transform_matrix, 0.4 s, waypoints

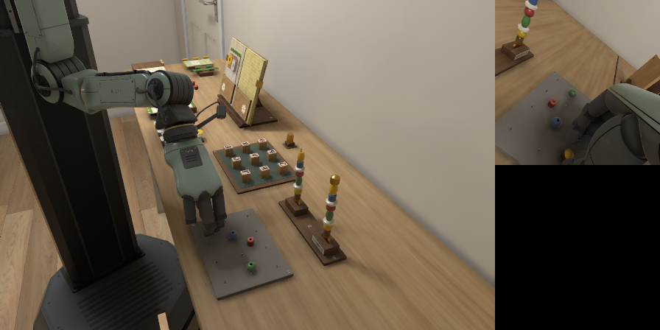R 504 84 42, 0 0 -100, 95 -31 0, 22, tips 20 35 148, 30 77 150, 8 77 150, -14 48 80. Camera 979 -216 528, -64 55 -54, 65 76 0
matrix: 0.307 0.952 -0.001 0.504 0.952 -0.307 0.005 0.084 0.004 -0.002 -1.000 0.042; gripper: 0.022; thumb: 0.020 0.035 0.148; index: 0.030 0.077 0.150; middle: 0.008 0.077 0.150; ring: -0.014 0.048 0.080

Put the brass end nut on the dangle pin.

matrix: 0.307 0.952 0.001 0.504 0.952 -0.307 0.006 0.085 0.006 -0.001 -1.000 0.027; thumb: 0.019 0.036 0.148
